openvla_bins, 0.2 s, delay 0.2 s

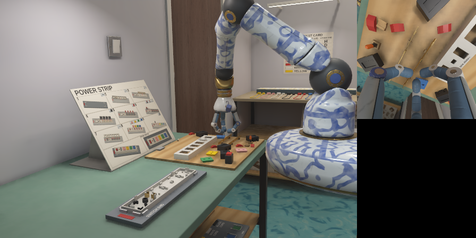R 191 56 1293, 4 98 18, -88 -5 47, 17, tips 0 -16 132, 14 8 132, -14 8 132. Base. Camera 348, -4 -98 -19

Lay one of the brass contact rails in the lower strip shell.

128 135 129 128 128 128 30 128 128 128 128 128 128 128 128 128 128 128 128
